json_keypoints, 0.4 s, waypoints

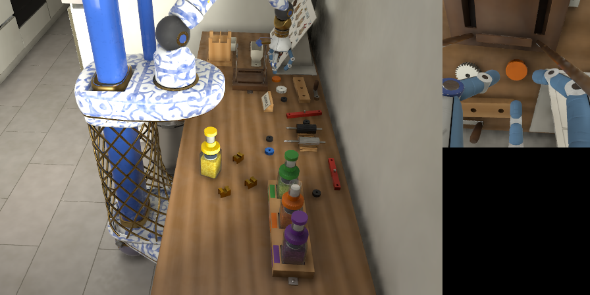R 438 355 63, 0 0 -100, 39 92 0, 50, tips 0 -33 146, 28 16 147, -29 16 146. Base. Camera 303 -1280 943, -5 77 -63, 100 7 1
{"arm": {"points": [438.4, 355.0, 183.0, 424.8, 323.0, 63.0, 452.2, 387.5, 63.1], "thumb": [0.0, -33.2, 146.1], "index": [28.4, 16.5, 146.7], "middle": [-28.8, 16.4, 146.5]}, "base": [0.0, 0.0, 0.000]}

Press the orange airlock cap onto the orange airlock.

{"arm": {"points": [438.6, 354.2, 146.0, 428.8, 331.2, 25.9, 449.0, 378.3, 26.1], "thumb": [0.0, -28.1, 144.6], "index": [21.9, 12.8, 144.2], "middle": [-21.5, 12.0, 144.0]}, "base": [0.5, 0.8, 0.000]}
